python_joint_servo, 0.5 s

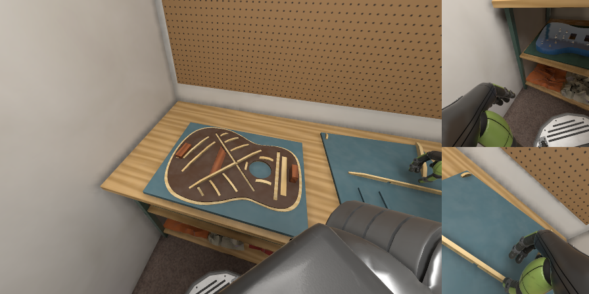R joints -43 51 90 58 64 -72 -32, 50 -825 942, 0 0 -100, 70 -71 0, 32, tips 15 24 125, 24 70 126, 6 70 126, -9 40 66, -21 39 59. L joints -60 8 14 135 38 -47 1, 145 220 773, -8 -38 -92, -98 -13 14, 96, tips 15 12 123, 21 -106 124, 4 -106 125, -13 -107 122, -28 -104 102. Torso joints 461. Base. Head -29 46. Camera 89 -40 1433, 61 -33 -72, -48 -88 0
right.servo_j([-0.743, 0.882, 1.562, 1.020, 1.108, -1.254, -0.555])
right.gripper.move(0.032)
right.move_thumb(0.015, 0.024, 0.125)
right.move_index(0.024, 0.070, 0.126)
right.move_middle(0.006, 0.070, 0.126)
right.move_ring(-0.009, 0.040, 0.066)
right.move_little(-0.021, 0.039, 0.059)
left.servo_j([-1.050, 0.134, 0.249, 2.361, 0.660, -0.822, 0.021])
left.gripper.move(0.096)
left.move_thumb(0.015, 0.012, 0.123)
left.move_index(0.021, -0.106, 0.124)
left.move_middle(0.004, -0.106, 0.125)
left.move_ring(-0.013, -0.107, 0.122)
left.move_little(-0.028, -0.104, 0.102)
torso.move(0.461)
base.move(0.000, 0.000, 0.000)
head.move(-0.500, 0.798)

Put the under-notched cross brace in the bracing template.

right.servo_j([-0.728, 0.868, 1.540, 1.030, 1.097, -1.233, -0.547])
right.gripper.move(0.028)
right.move_thumb(0.015, 0.027, 0.125)
right.move_index(0.024, 0.067, 0.126)
right.move_middle(0.006, 0.067, 0.126)
right.move_ring(-0.010, 0.040, 0.066)
head.move(-0.498, 0.797)
